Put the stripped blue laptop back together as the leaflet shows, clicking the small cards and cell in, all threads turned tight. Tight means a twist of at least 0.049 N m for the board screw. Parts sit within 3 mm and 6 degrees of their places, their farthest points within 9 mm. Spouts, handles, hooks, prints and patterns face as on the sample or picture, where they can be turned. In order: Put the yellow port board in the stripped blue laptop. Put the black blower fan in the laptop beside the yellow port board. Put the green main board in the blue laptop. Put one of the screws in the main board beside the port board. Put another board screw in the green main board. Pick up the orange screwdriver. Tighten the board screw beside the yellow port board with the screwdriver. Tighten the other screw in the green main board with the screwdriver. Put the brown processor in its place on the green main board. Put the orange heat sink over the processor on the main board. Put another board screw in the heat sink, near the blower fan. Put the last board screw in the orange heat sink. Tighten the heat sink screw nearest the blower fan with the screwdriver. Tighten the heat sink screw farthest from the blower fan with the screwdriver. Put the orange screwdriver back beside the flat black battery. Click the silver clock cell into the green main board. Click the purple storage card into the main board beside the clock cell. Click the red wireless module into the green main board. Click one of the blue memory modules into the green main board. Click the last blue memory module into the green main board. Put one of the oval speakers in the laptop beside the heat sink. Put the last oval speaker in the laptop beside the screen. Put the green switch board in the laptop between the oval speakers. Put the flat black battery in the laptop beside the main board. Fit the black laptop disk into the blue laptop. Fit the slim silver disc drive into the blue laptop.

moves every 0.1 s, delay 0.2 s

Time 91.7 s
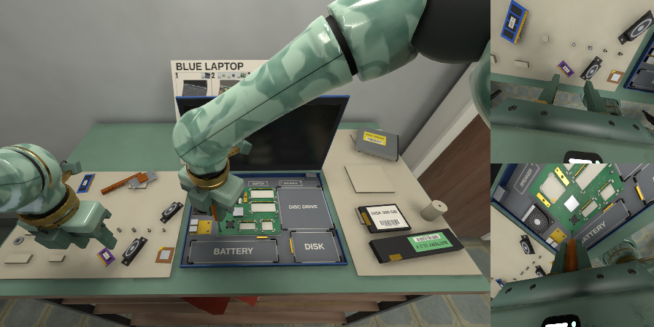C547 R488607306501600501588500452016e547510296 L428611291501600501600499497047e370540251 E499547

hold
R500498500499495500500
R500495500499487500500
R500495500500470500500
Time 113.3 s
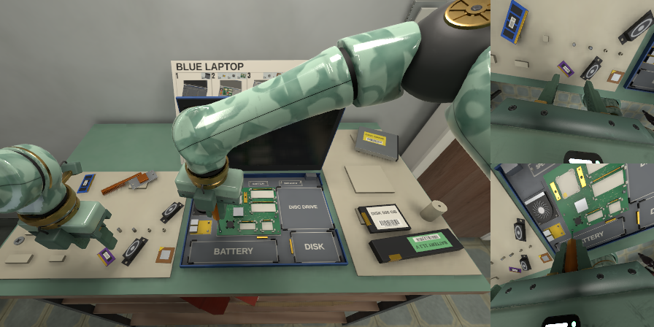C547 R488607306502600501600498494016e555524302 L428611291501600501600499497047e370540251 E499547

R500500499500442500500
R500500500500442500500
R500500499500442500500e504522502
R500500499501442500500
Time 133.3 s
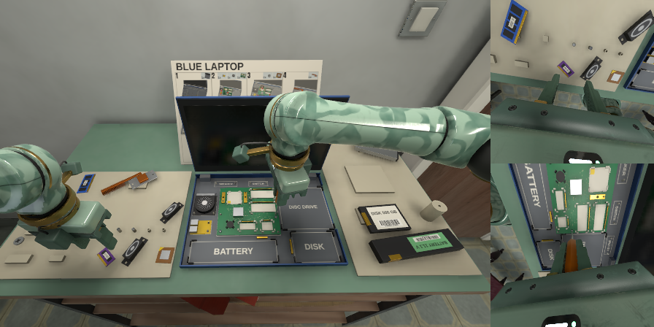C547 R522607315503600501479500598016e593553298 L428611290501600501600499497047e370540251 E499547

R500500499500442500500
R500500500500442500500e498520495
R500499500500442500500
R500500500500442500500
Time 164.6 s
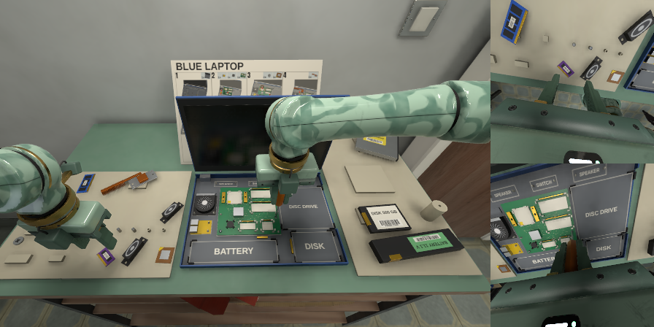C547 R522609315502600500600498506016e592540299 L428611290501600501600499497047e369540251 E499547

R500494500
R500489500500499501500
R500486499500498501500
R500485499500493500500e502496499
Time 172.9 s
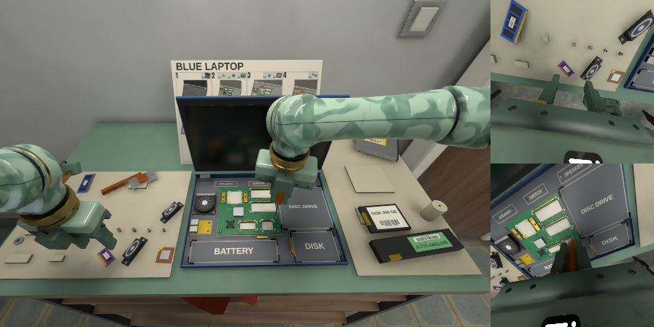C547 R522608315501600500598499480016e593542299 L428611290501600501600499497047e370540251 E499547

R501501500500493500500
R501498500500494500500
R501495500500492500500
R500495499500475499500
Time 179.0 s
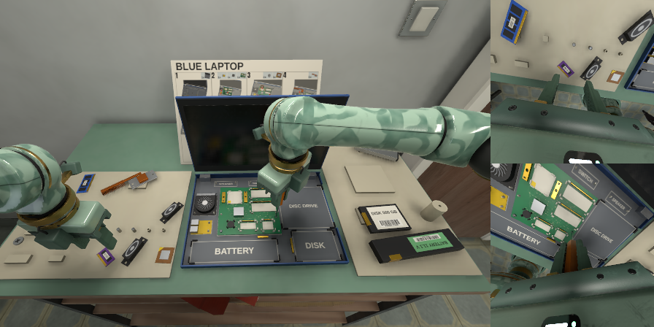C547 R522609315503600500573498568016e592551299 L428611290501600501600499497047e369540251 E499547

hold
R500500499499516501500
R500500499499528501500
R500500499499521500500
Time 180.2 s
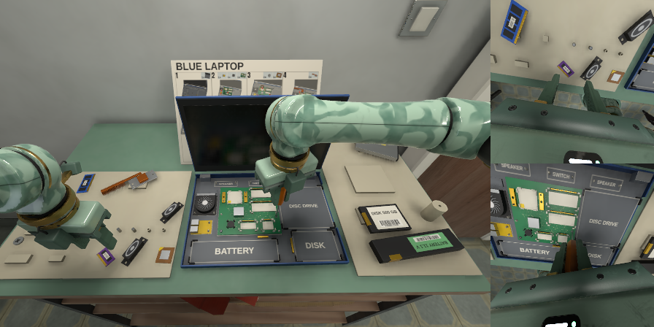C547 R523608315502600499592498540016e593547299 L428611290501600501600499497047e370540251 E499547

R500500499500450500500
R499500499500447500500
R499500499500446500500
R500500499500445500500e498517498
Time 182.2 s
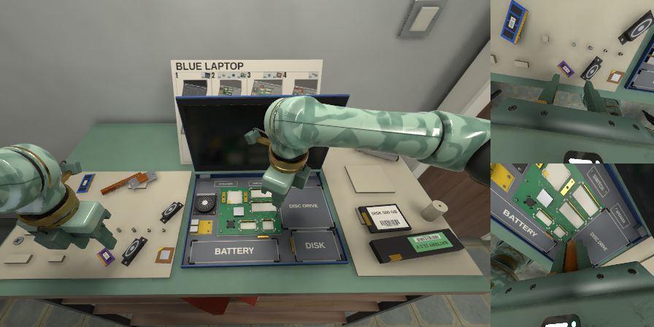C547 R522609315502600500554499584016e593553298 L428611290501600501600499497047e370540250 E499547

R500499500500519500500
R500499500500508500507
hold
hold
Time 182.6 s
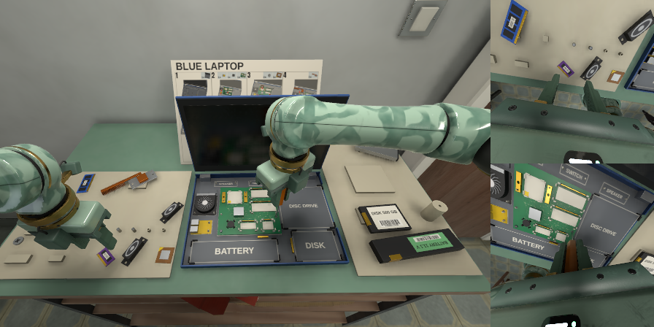C547 R522609315502600500582499557018e593550299 L428611290501600501600499497047e369540251 E499547

hold
hold
R500499500500491500500 L508502500
R500499500500481500500e500508499 L519506500
R500500500500476500500 L535509500
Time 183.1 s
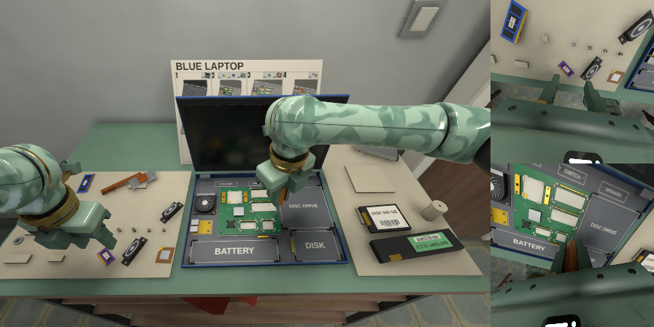C547 R522609315502600500582499557018e593550299 L429611290501600501600499497047e370540251 E499547

R500500500500477500500 L547510500
R501497500500487500500 L551512499
R501494499500495500500 L549514499500499500500
R501488499500499500507 L536515499
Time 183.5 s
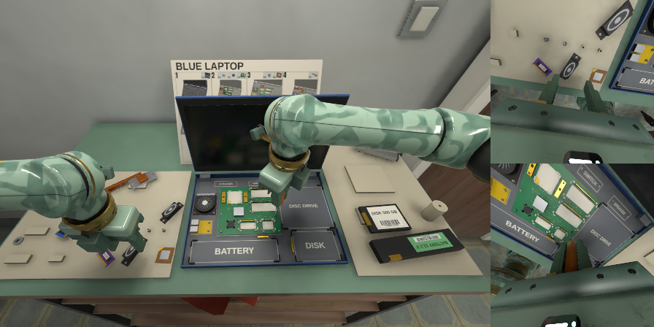C547 R522608315502600499560499580017e592553298 L445616291500600501600500497047e377541265 E499547

R501484499 L522515499
R509481499500499500500 L509511500
R521481498500497500500 L503506500
R538483498500494500500 L501502500
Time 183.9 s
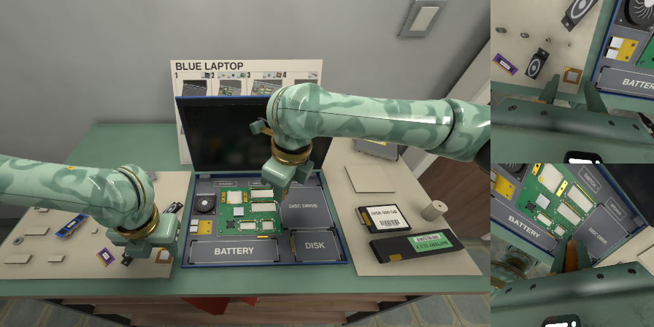C547 R523603315502600499558499581017e593550298 L458622290500600500600500498047e390545281 E499547

R551487497500492500500 L500500499
R558492497500489500500e547503468
R561497496500487500500
R561502496500488500500
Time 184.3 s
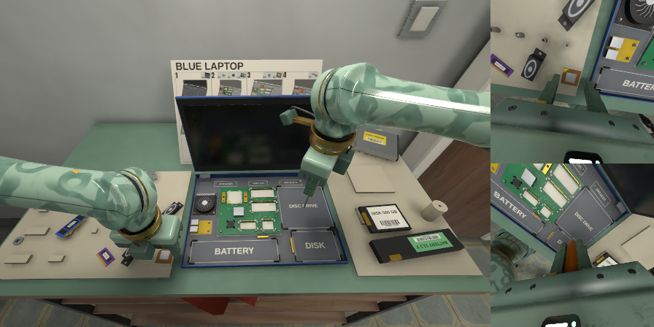C547 R541596315501600500550499587017e607545292 L458623291500600500600500498047e390546281 E499547

R556504497500490499500
R543504498500493499500
R528503498
R513502499500499499500
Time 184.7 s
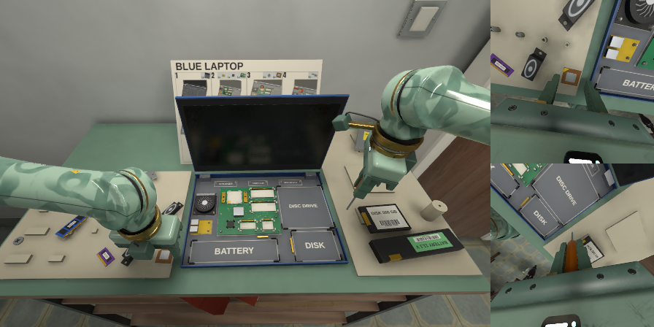C547 R565597314501600500535500594017e625548275 L458623291500600500600500498047e390546281 E499547

hold
R500500500 L500500500
hold
hold
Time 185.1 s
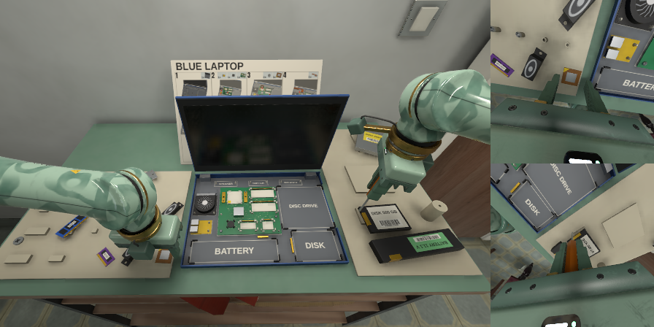C547 R571598314501600500533500594017e629548270 L458623291500600500600500498047e390546281 E499547

L499502500
L498505500500501500500
L498507500
L499508500
L500507500
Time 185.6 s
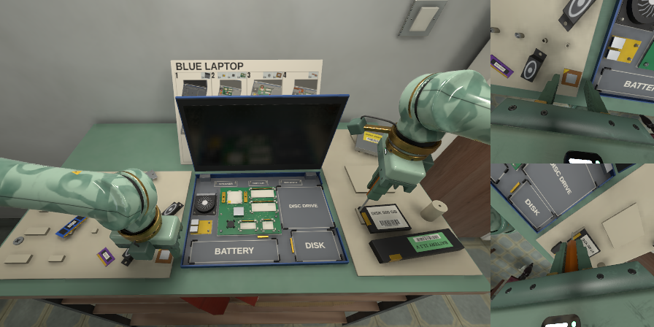C547 R571598314501600500533500594017e629548270 L458624291500600500600500498047e390547281 E499547

L500505500
hold
L500501500501500500460
L500501500501500500460
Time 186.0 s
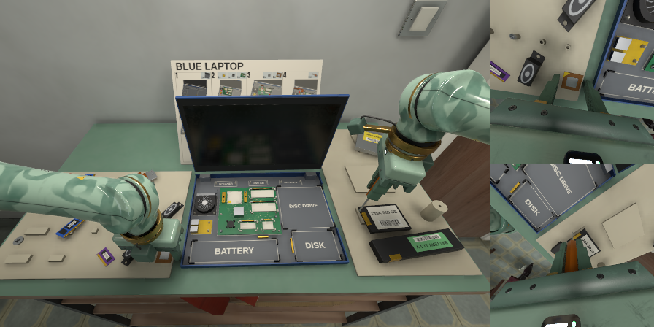C547 R571598314501600500533500594017e629548270 L458627291500600500600500497047e390548281 E499547

L500501500500500499460
L499501500500500499490
L499502500500500500490
L499502500500500500490
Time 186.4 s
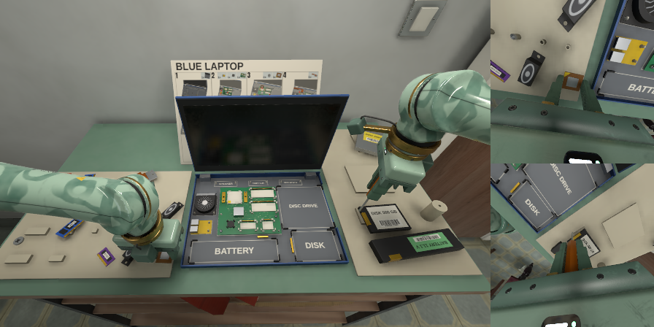C547 R570598314501600500533500594017e629548270 L458627291500600501600500497034e390549281 E499547

hold
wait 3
L499499500
L499496500
L501490500
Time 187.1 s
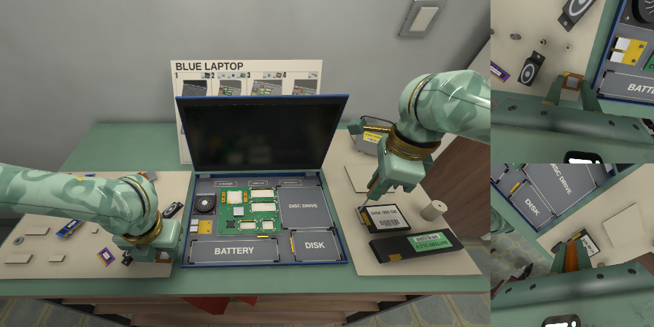C547 R570598314501600500533500594017e628548270 L458627291501600501600499497034e390549281 E499547

L503485502500498500500
L510480509500493500500
L517477517500486500500
L524479524499476501500
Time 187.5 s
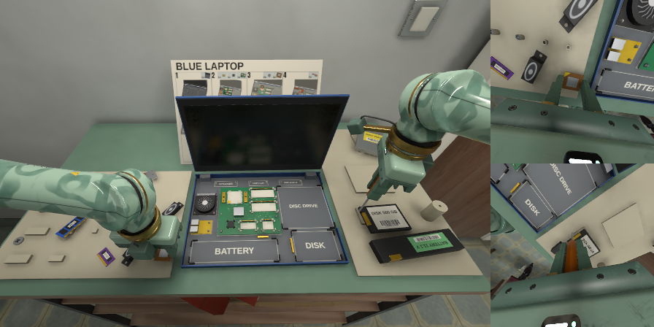C547 R571598314501600500533500594017e629548270 L458623291501600501600499499034e390546281 E499547

L528484528500468500500
L530490529500462500500
L529496528500458499500
L528499527501457499500
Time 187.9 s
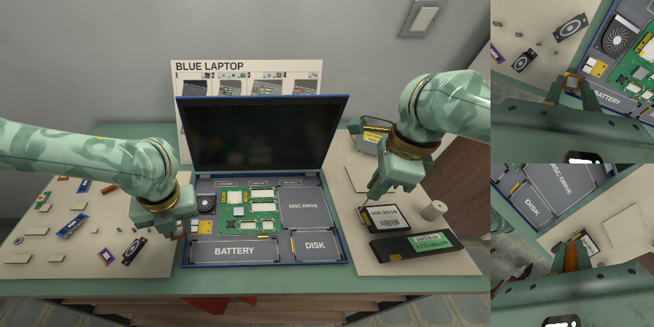C547 R570598314501600500533500594017e628548270 L468615301500600500595500532034e400539289 E499547

L526500526501458500500
L525501525501461500500
L524503521500466500500e539478510
L524506521500469500500e554455506
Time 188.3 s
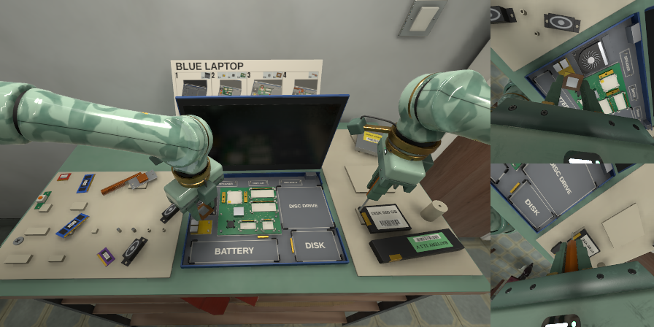C547 R571598314501600500533500594017e629548270 L480614313500600500557500582034e414535296 E499547

L525510526501471500500e564460503
L523514526501476499500e556479500
L517516519501484499500e539497500
L509512511501492499500
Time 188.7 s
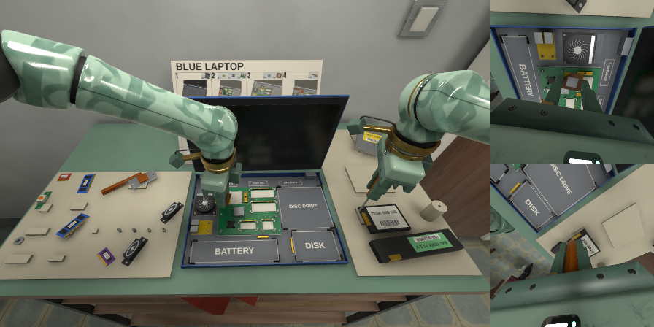C547 R571598314501600500533500594017e629548270 L489616322500600500518500598034e436522299 E499547

L503509502
R500499499 L500505499500500500500
hold
hold
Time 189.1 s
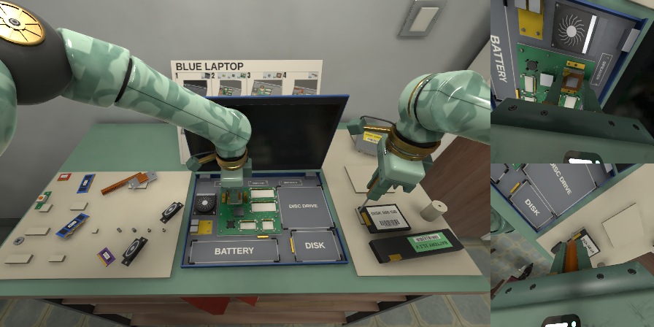C547 R570598314501600500533500594017e629548270 L496623329501600500497500600034e447523300 E499547

L500500499
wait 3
L500500499
hold
L500502500
L501503500
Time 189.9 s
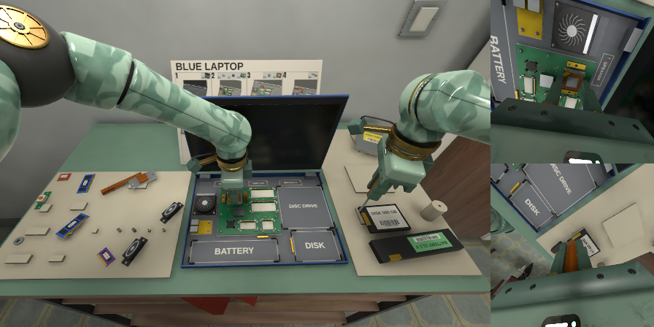C547 R571598314501600500533500594017e629548270 L496623329501600500497500600034e447523300 E499547

L501504500
L500504499
L499503499
L499502500
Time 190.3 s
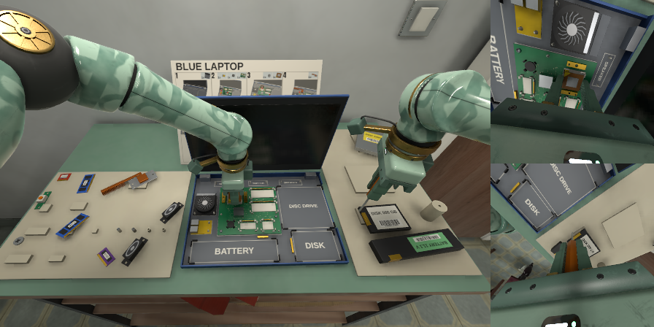C547 R571598314501600500533500594017e629548270 L496625329501600500497500600034e447525300 E499547

hold
hold
hold
L500501500
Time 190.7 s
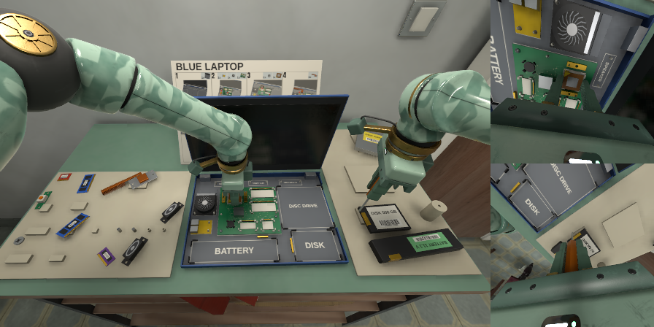C547 R571598314501600500533500594017e629548270 L496625329501600500497500600034e447525301 E499547

L500500500500500500510
L500500500500500500507
hold
hold
hold
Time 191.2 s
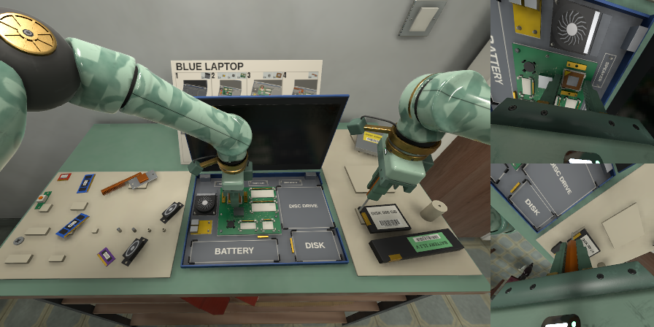C547 R571598314501600500533500594017e629548270 L496625329501600500497500600043e447525300 E499547

hold
L500497499
L499494499
L498489499
L494485499
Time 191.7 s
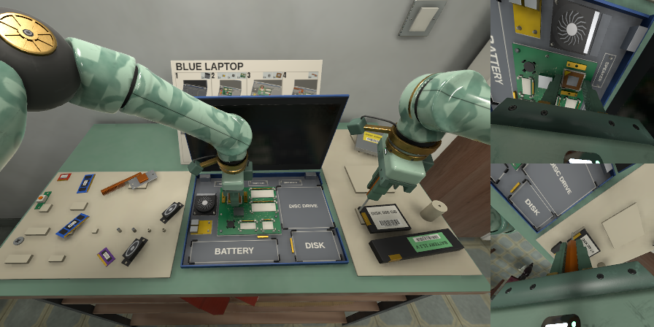C547 R571598314501600500533500594017e629548270 L496625329501600500497500600041e447524300 E499547

L483481499500502500500
L469480498500505500500
L454484498500512500500
L444489498500521500494
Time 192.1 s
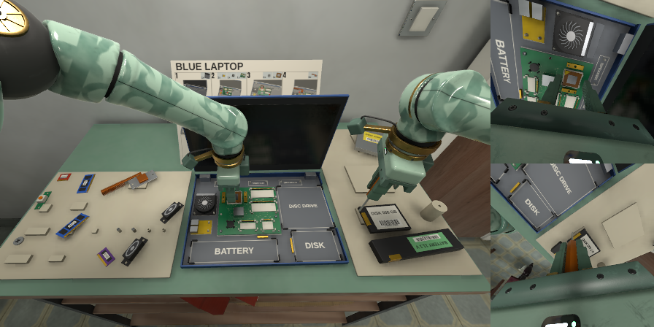C547 R571598314501600500533500594017e628548270 L493619329501600501498499600041e443520299 E499547

L440494497500529500500
L438498497500534501500e432518484
L438500498499536501500e430534479
L437501501500535501500e438532474
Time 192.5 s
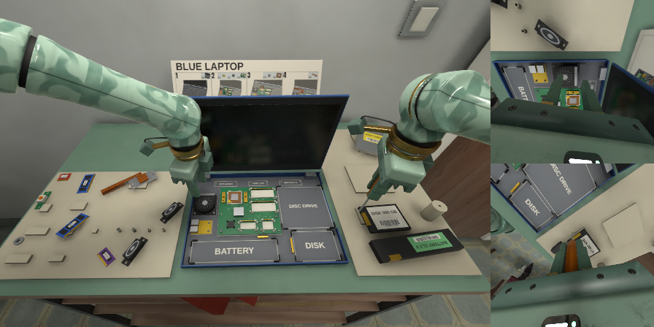C547 R571598314501600500533500594017e629548270 L470614328501600501527499596035e421516295 E499547

L441502508500529501500e456523476
L449503517500522501500e474517484
L458506530500514501500e491513495
L466508536500506500500
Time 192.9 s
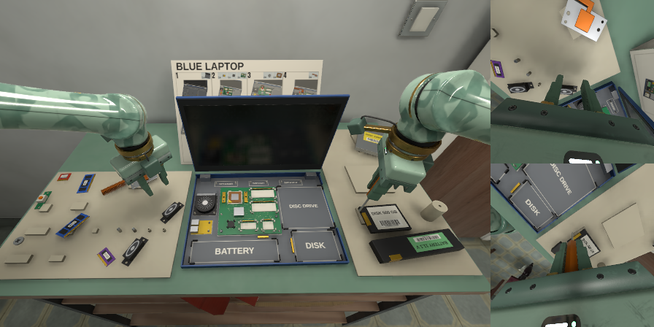C547 R571598314501600500533500594017e629548270 L444614329501600501570499572035e395528285 E499547

L478509529
L488510519
L495508510
L499506503
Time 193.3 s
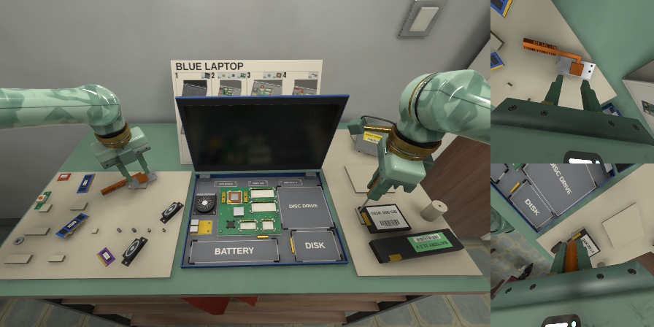C547 R571598314501600500533500594017e629548270 L429617342501600500578499562035e394534284 E499547

hold
hold
hold
L501502501500501501500
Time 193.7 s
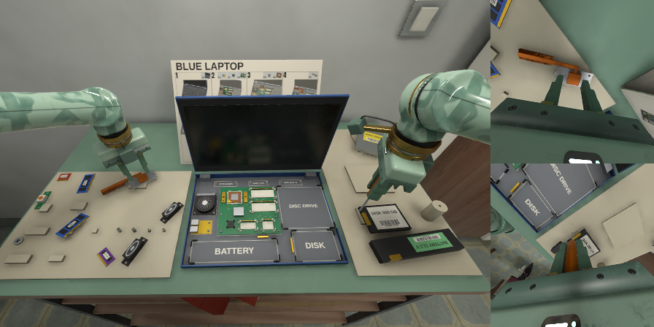C547 R571598314501600500533500594017e629548270 L427620344501600501578499562035e395536285 E499547

L501505502
L501508502
L500510502
L500508501500501500500
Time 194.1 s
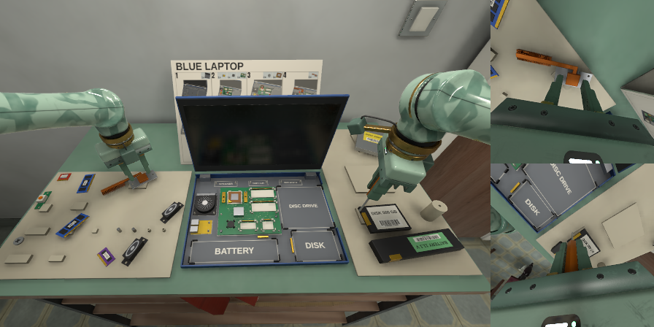C547 R571598314501600500533500594017e629548270 L428621345500600501579500562035e396537286 E499547

L500505500
L500502500
hold
hold
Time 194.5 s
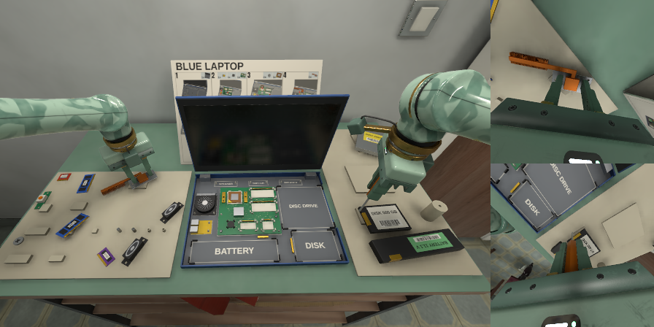C547 R571598314501600500533500594017e629548270 L428624345500600500579500561035e397539287 E499547

L500500499500500500465
hold
hold
hold
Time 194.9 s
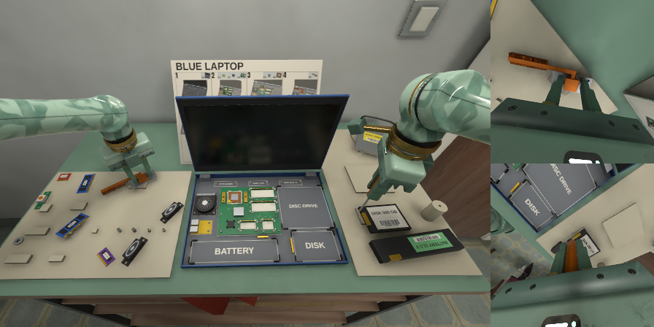C547 R571598314501600500533500594017e629548270 L428625345500600501579500561025e397539287 E499547

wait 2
L500497500
L500494499
L501490498
L503487495
L510484484
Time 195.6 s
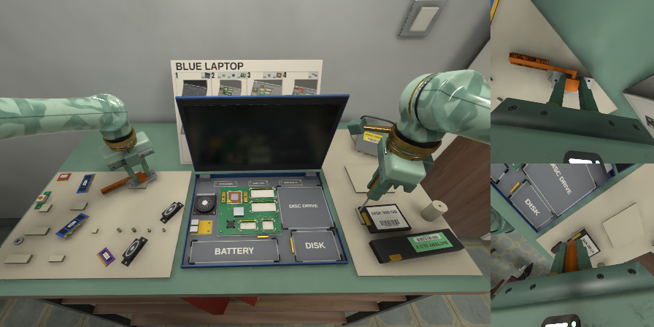C547 R571598314501600500533500594017e629548270 L428624345500600500579500561025e397539287 E499547

L518483473
L528484467500502500500
L538486466499506500500
L548491475499512500500e517488511
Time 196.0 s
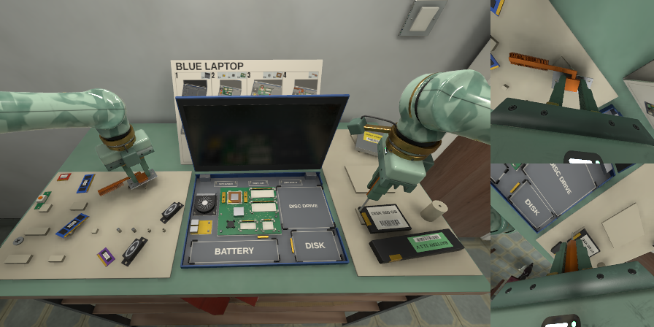C547 R571598314501600500533500594017e629548270 L432618339500600501579500561025e394534284 E499547

L555496488499518500500
L559498496500522499500
L562500499500524499500
L562500501500524499500
